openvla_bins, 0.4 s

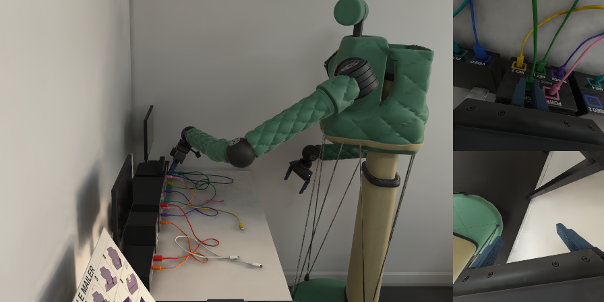R 363 182 2410, -35 82 46, -59 -57 57, 110. L -274 100 2209, -48 84 24, 6 30 -95, 14. Base. Camera 889, 4 -95 -31

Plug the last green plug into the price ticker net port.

129 128 128 128 128 128 255 129 126 128 128 128 127 85 128 128 128
